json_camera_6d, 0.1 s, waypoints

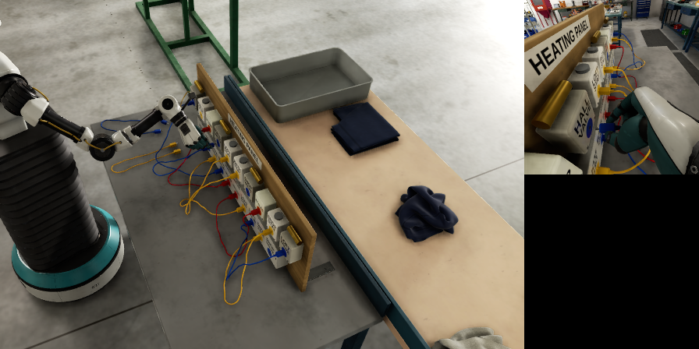R -211 -119 1912, 60 43 67, 23 71 -67, 2, tips 9 35 123, 16 58 125, 6 45 62, -10 43 56, -22 42 51. Base. Camera 1506, 4 -69 -72
{"arm": {"position": [-0.211, -0.119, 1.912], "rotation": [0.763, -0.557, -0.327, 0.231, 0.709, -0.667], "gripper": 0.002, "thumb": [0.009, 0.035, 0.123], "index": [0.016, 0.058, 0.125], "middle": [0.006, 0.045, 0.062], "ring": [-0.010, 0.043, 0.056], "little": [-0.022, 0.042, 0.051]}, "base": [0.000, 0.000, 0.000]}

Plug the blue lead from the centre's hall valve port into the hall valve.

{"arm": {"position": [-0.201, -0.123, 1.916], "rotation": [0.770, -0.536, -0.347, 0.194, 0.714, -0.673], "gripper": 0.001, "thumb": [0.015, 0.056, 0.116], "index": [0.021, 0.034, 0.114], "middle": [0.006, 0.045, 0.062], "ring": [-0.010, 0.043, 0.055], "little": [-0.022, 0.042, 0.051]}, "base": [0.000, 0.000, 0.000]}
